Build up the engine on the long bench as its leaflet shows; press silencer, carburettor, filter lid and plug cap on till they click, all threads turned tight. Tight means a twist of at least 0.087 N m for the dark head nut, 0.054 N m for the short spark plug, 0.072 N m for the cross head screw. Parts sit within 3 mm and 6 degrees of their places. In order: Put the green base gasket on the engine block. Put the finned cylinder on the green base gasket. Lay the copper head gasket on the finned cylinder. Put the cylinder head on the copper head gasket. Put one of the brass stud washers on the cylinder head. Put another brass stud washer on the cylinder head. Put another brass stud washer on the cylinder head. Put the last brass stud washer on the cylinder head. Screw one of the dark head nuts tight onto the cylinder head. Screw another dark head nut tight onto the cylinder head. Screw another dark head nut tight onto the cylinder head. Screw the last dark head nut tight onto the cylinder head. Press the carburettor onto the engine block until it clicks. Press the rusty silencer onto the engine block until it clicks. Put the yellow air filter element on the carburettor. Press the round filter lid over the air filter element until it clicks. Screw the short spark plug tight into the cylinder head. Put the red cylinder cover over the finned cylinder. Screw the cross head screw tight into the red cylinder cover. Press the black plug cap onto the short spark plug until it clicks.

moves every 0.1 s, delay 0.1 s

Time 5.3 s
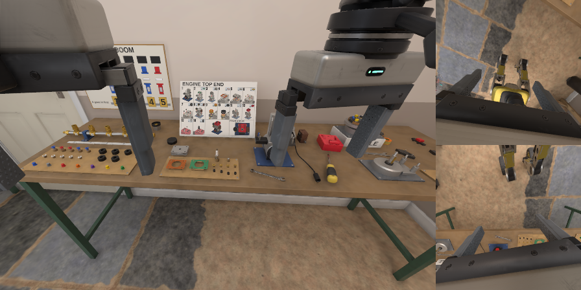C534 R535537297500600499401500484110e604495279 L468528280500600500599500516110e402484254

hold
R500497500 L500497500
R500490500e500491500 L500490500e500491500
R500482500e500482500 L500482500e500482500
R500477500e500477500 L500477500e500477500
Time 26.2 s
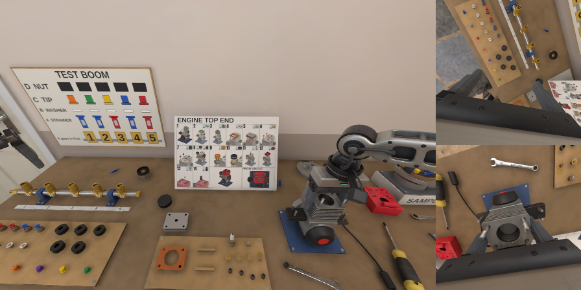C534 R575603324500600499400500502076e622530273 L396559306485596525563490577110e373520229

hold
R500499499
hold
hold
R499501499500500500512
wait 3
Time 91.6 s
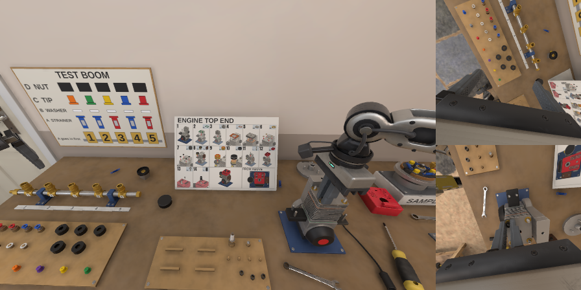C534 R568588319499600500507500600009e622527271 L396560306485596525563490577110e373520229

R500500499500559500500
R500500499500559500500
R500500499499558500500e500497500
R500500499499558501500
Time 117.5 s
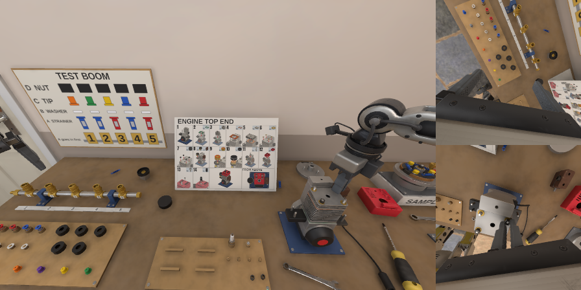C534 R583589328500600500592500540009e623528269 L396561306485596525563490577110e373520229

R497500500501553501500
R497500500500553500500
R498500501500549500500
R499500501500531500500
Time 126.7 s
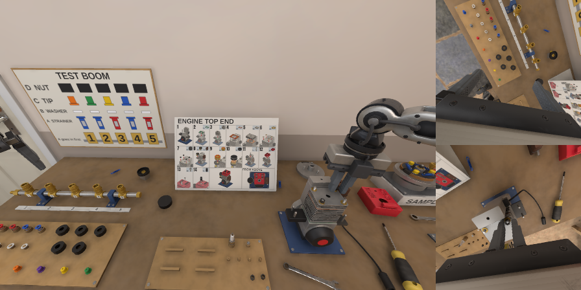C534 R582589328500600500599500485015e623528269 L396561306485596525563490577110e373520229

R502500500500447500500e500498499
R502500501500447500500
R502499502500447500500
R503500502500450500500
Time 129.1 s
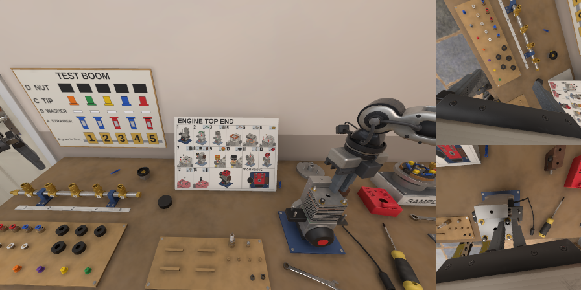C534 R583589328500600500597500525015e623528269 L396560306485596525563490577110e373520229

R503500502500446500500e500496499
R502500502500450500500
R501499501500469500500
R500501500500493499485
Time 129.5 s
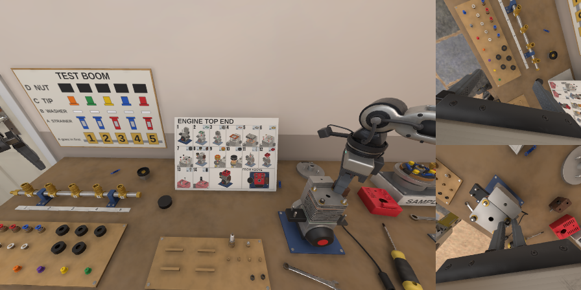C534 R584589329500600500554500584015e624527268 L396561306485596525563490577110e373520229

R499500499500521500500
R498500498500542500500
R498500498500552500500
R497500499500553500500
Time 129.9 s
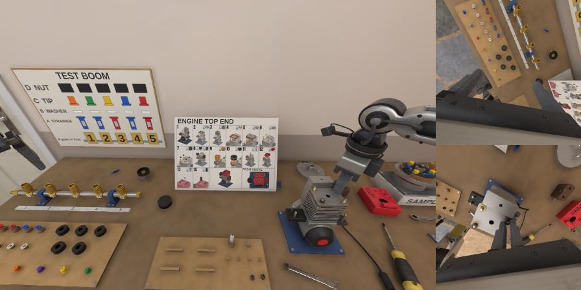C534 R583589328500600500582500558009e623528268 L396561306485596525563490577110e373520229

R497500499500553500500
R497500500500553501500e499497501
R497500500500554501500
R498500501500550500500
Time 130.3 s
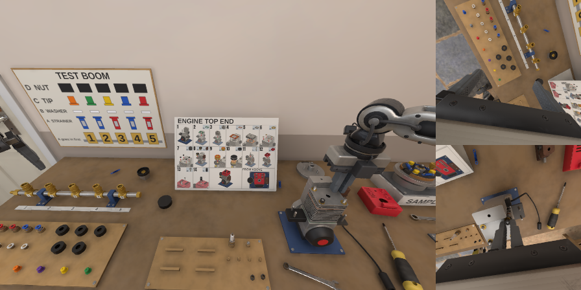C534 R582589328500600500598500482009e623528269 L396560306485596525563490577110e373520229

R499500501500531500500
R500500500500508500510
R501500500500480500506
R502500499500458500500
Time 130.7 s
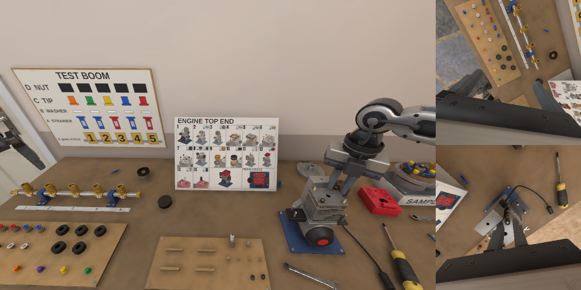C534 R582589328500600500587500451016e623527269 L396560306485596525563490577110e373520229

R503500499500448500500
R503500500500447500500e500498499
R503500501500447500500
R502499501501447500500
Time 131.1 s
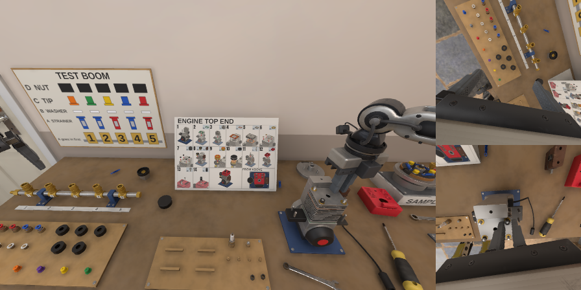C534 R583589328500600500597500525015e623528269 L396560306485596525563490577110e373520229

R502500501500447499500
R502500502500451499500
R501500502500469500500
R500500500500492501485
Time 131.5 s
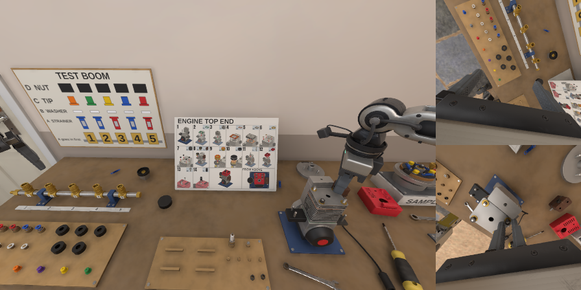C534 R584589329500600500555500583015e623528269 L396560306485596525563490577110e373520229

R499500499500520500500
R499500498500542500500e500497499
R498500498500552500500
R498500498500553500500
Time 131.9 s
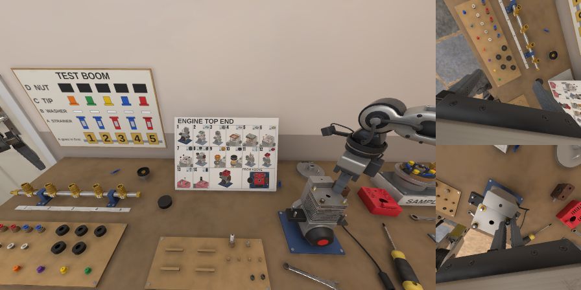C534 R583589328500600500582500557010e624528268 L396561306485596525563490577110e373520229

R497500499500553500500
R497500500500553501500
R497500500500553501500
R498500500500550500500e499495501
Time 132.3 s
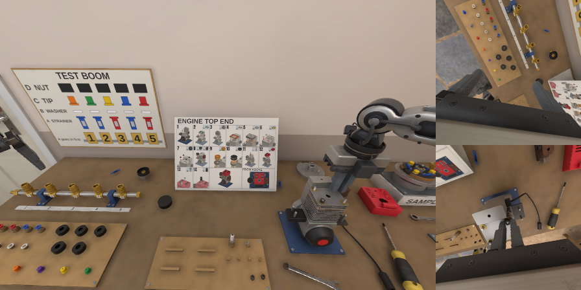C534 R582589328500600500598500481010e623528269 L396560306485596525563490577110e373520229

R499500500500531500500
R500500500500507500510
R501500499500480500505
R502500499500458500500
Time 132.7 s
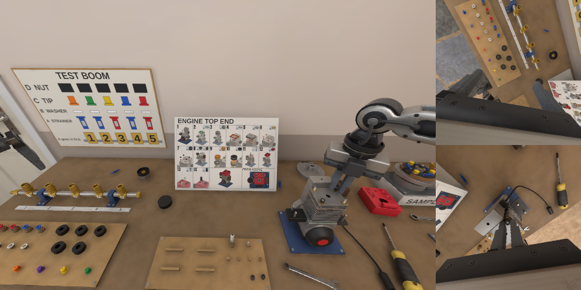C534 R582589328500600500588500452020e623527269 L396560306485596525563490577110e373520229

R503500500500448500500
R503500500500447499500
R503500500500447499500
R502500501500447500500
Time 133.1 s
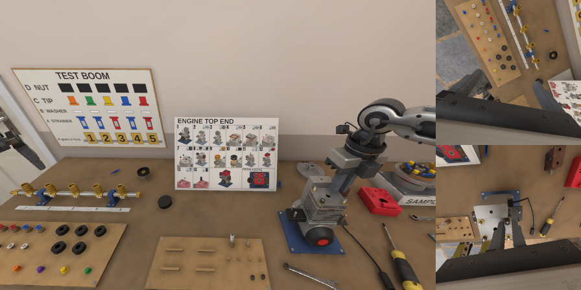C534 R583589328500600500597500525015e623528268 L396560306485596525563490577110e373520229

R502500502500447500500e499498501
R502500502500451500500
R501500501500469500500
R501500500500493500485
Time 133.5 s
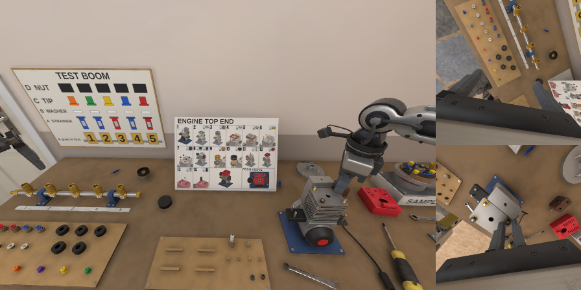C534 R584589329500600500555500583015e623528268 L396560306485596525563490577110e373520229

R499500499500520500500
R498500499500542500500
R498500498500551500500
R497500499500553500500e500498500
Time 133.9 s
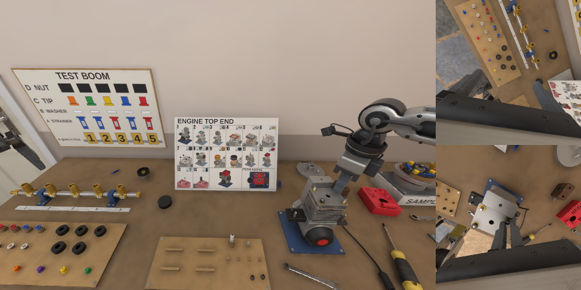C534 R583589328500600500582500557009e623528268 L396560306485596525563490577110e373520229

R497500499500553501500
R497500500500553501500
R497500501500553500500
R498500501500550500500e499495501
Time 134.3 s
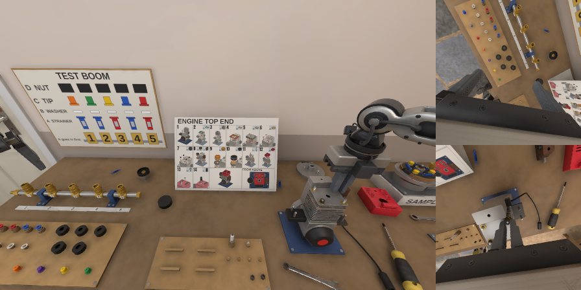C534 R582589328500600500598500482009e623528269 L396561306485596525563490577110e373520229

R499500501500531500500
R500500500500511500500
R500500500
hold
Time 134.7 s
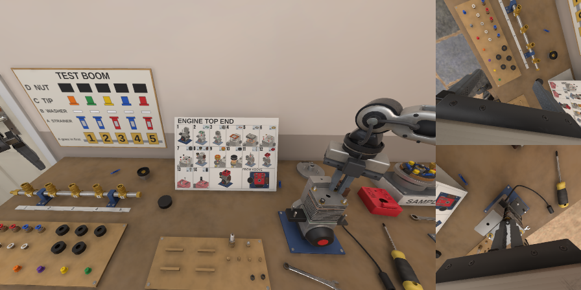C534 R582589328500600500585500447009e623527269 L396560306485596525563490577110e373520229

R500500500500496500510
R501500500500478500506
R503500499500458500500
R503500499500448500500
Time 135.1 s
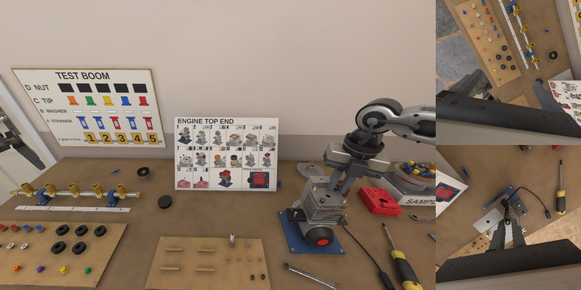C534 R582589328500600500594500467015e623527269 L396560306485596525563490577110e373520229

R503500500500446500500
R503500501500446500500
R503500501501446500500
R502500502501446500500e500498499
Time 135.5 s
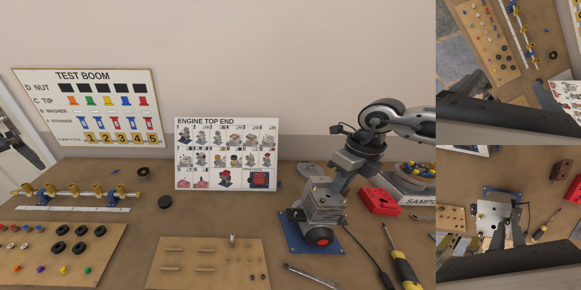C534 R583589328500600500589500545015e623528268 L396560306485596525563490577110e373520229

R501500502500450499500
R501500502500469499500
R501501500500493500485
R499500499500521501500
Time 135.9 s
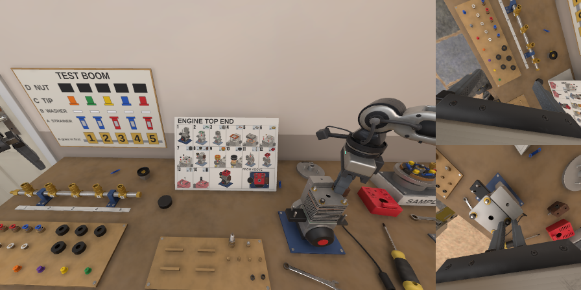C534 R584589329500600500551499586015e623528269 L396560306485596525563490577110e373520229

R498500498500542500500
R498500498500552500500
R497500499500554500500
R497500499500554501500e499496501
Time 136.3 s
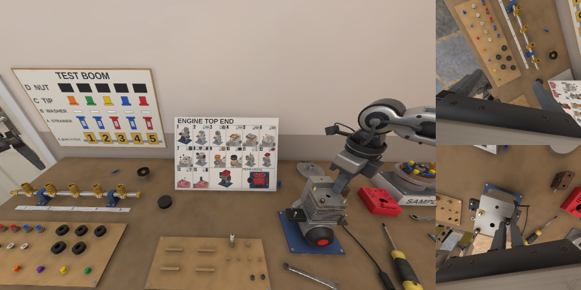C534 R583589328500600500591500541010e624528268 L396560306485596525563490577110e373520229

R497500500500554501500
R497500500500554500500
R498500501500550500500
R499500501500531500500
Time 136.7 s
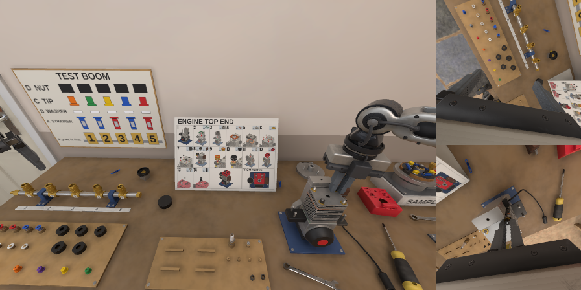C534 R582590328500600500593500463010e623528269 L396561306485596525563490577110e373520229

R500499500500508500510
R501499500500480500505
R502499499500458500500
R503500499500448500500
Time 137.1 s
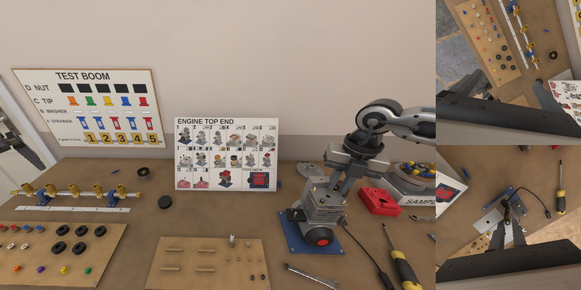C534 R582589328500600500594500466015e623528269 L396561306485596525563490577110e373520229

R503501500500447500500e501498497
R503501501500447500500
R502499501500447499500
R502500501500447499500
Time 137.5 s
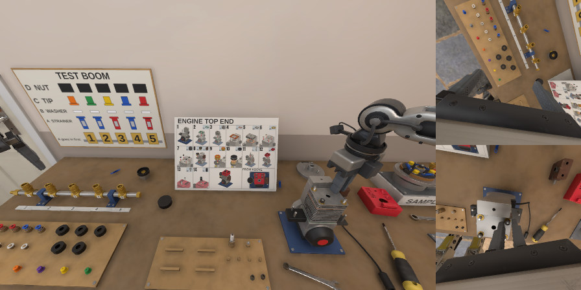C534 R583589328500600500590500544015e623528268 L396561306485596525563490577110e373520229

R502500502500451500500
R502500501500469500500
R500500500500492500485
R499500499500520500500
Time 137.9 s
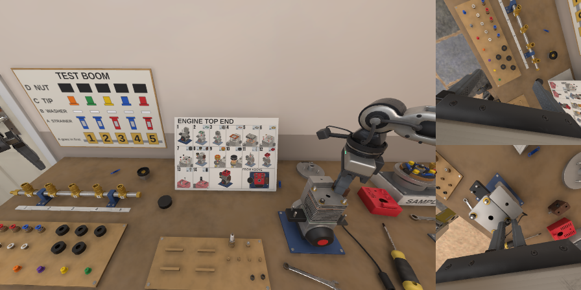C534 R584589328500600500553500585015e623528268 L396560306485596525563490577110e373520229

R498500499500542500500e499497501
R497500498500552500500
R497500499500553501500
R497500500500553501500
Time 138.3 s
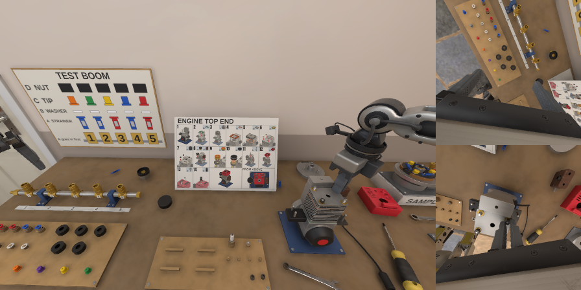C534 R583589328500600500592500540009e623528269 L396560306485596525563490577110e373520229

R497500500500553500500
R497500501501553500500e499496501
R498500501500549500500
R499500501500531500500
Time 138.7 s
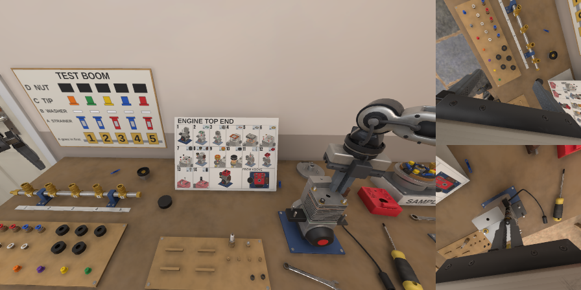C534 R582589328500600500593500463009e623528269 L396560306485596525563490577110e373520229

R500500500500508500510
R501500500500480500506
R502500499500458500500
R503500499500449499500
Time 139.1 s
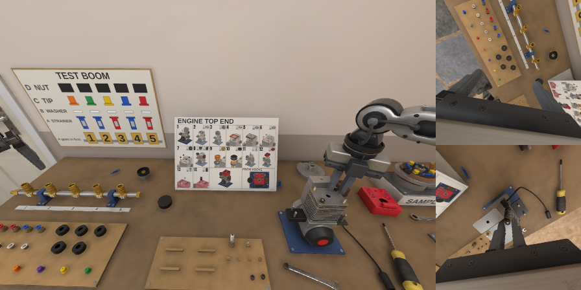C534 R582589328500600500594500466015e623527269 L396560306485596525563490577110e373520229

R503500500500447499500
R503500501500447500500e500498499
R503500501500447500500
R502500502500447500500
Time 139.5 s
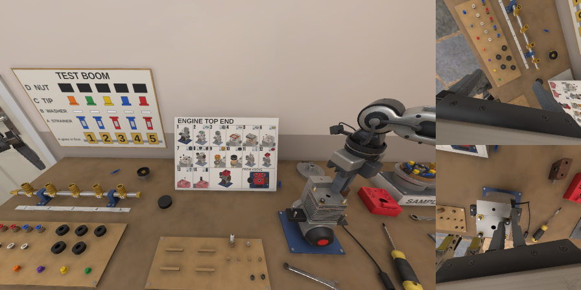C534 R583589328500600500590500543015e623528269 L396560306485596525563490577110e373520229

R502501501500450500500
R501500501500469500500
R500500500500493500485
R499500499500520500500
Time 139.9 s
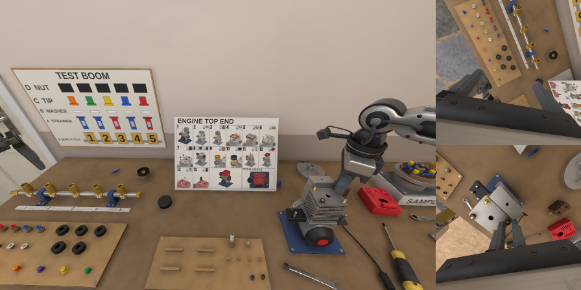C534 R584589329500600500553500585015e623528268 L396560306485596525563490577110e373520229

R498500499500542500500
R498500498500551501500e500497499
R497500499500553501500
R497500499500553500500
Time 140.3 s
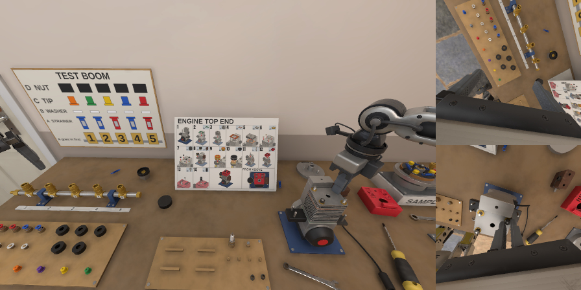C534 R583590328500600500592500540010e624528268 L396561306485596525563490577110e373520229

R497500500500553500500
R497500501500553500500
R498500501500549500500
R499500501500531500500
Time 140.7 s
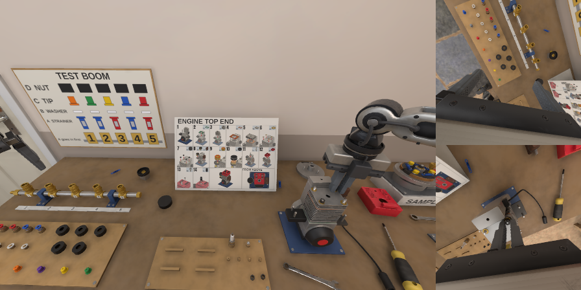C534 R582590328500600500593500463010e623528269 L396561306485596525563490577110e373520229

R500500500500512500500
hold
hold
R501500500500477500510
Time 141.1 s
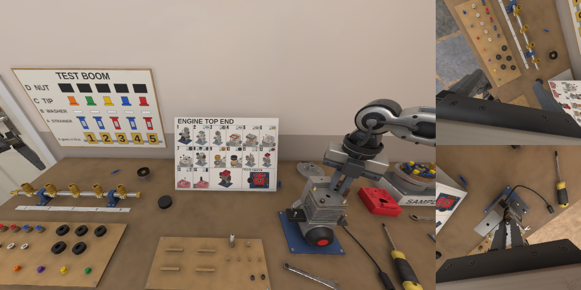C534 R582590328500600500584500446010e623528269 L396561306485596525563490577110e373520229

R503499499500455500505e501498497
R503500500500447500500
R502500500500446500500
R503500500500446500500
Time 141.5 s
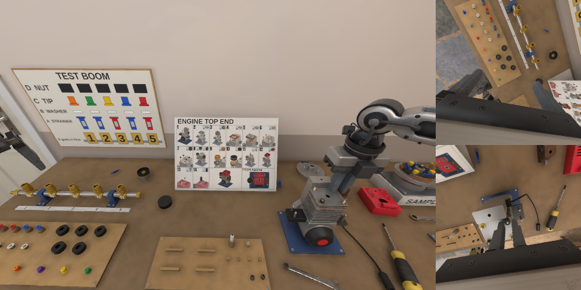C534 R582590328500600500600500506015e623528269 L396561306485596525563490577110e373520229

R503500501500446500500
R502500502500446500500
R502500502500450500500e499497501
R501500501500469500500
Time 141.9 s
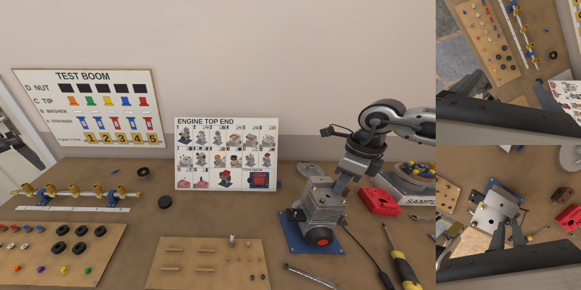C534 R584589328500600500565500576015e624529268 L396561306485596525563490577110e373520229

R500500500500492500485
R499500499500520500500
R498500499500543500500
R498500498500553500500
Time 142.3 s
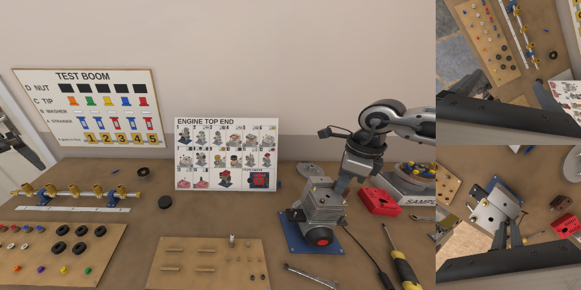C534 R584590328500600500568500573009e623528268 L396561306485596525563490577110e373520229

R497500499500554500500
R497500499500554500500
R497500500500553500500e499496501
R497500501500553500500
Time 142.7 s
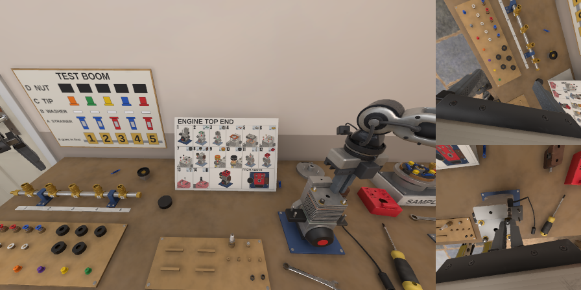C534 R582590328500600500600500502009e623529269 L396561306485596525563490577110e373520229

R498500501500550500500
R499500501500532500500
R500500500500508500510
R501500500500480500506
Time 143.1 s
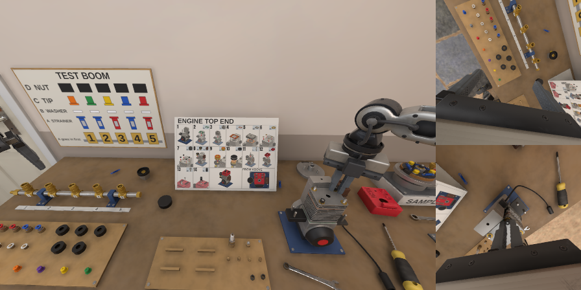C534 R582589328500600500585500447009e623527269 L396560306485596525563490577110e373520229

R502500499500458500500
R503500500500449500500
R503500500500447500500e500499499
R503500500500447500500
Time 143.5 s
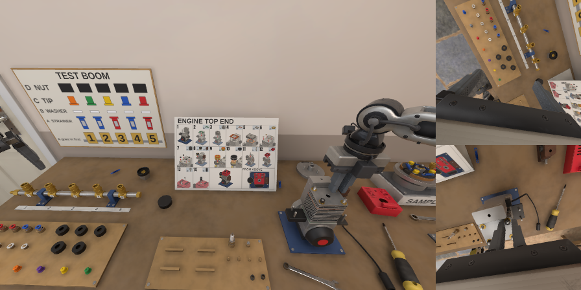C534 R583589328500600500600500505015e623528269 L396560306485596525563490577110e373520229

R502499501501447500500
R503500501500447500500
R502500502500450500500
R501500502500469500500
